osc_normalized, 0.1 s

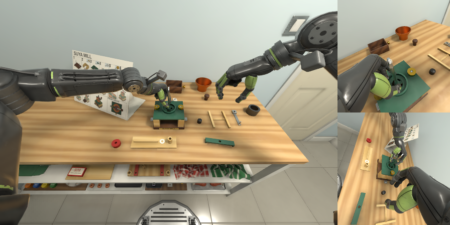R 427 -212 243, 0 1 -100, 43 90 1, 40, tips 15 19 124, 24 74 125, 7 75 125, -10 41 66, -21 39 59. L 534 1 122, -11 -43 -89, -97 25 0, 13, tips 15 -27 124, 15 -67 125, 6 -43 74, -10 -40 66, -22 -39 59. Base. Head 0 46. Camera 104 -1 498, 70 0 -72, 0 -100 0

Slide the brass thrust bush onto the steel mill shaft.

[0.000, -0.002, 0.000, 0.000, 0.000, 0.000, 0.17, 0.000, 0.000, 0.000, 0.000, 0.000, 0.000, 0.000, 0.000, 0.000, 0.000, 0.000, 0.000, 0.000, 0.000, 0.000, 0.019, 0.061, 0.044, 0.000, 0.000, 0.000, 0.72, 0.000, 0.000, 0.000, 0.000, 0.000, 0.000, 0.000, 0.000, 0.000, 0.000, 0.000, 0.000, 0.000, 0.000, 0.000, 0.000, 0.000, 0.000, 0.000, 0.000]
